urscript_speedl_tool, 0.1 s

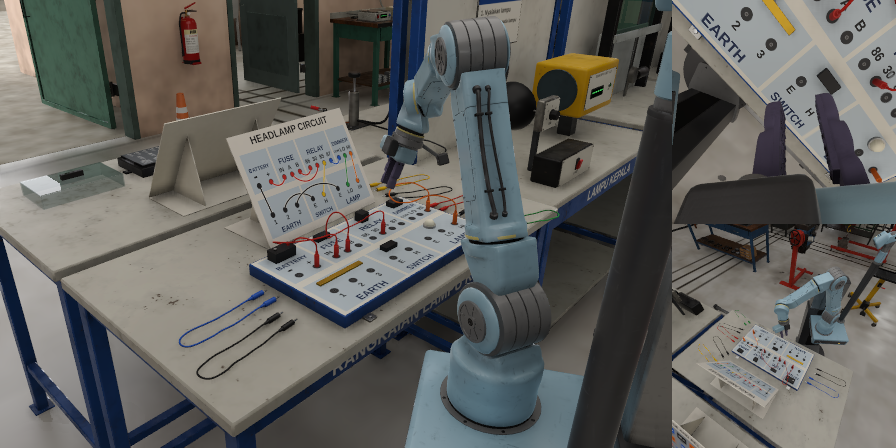R 122 466 1183, -33 94 -11, -30 1 95, 23. Base. Camera 666, 0 43 90, 100 0 0

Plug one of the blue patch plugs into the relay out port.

speedl(in_tool([0.261, -0.028, 0.087, 0.14, -0.73, -0.55]), a=5)
rq_move(175)
set_base([0.000, 0.000, 0.00])
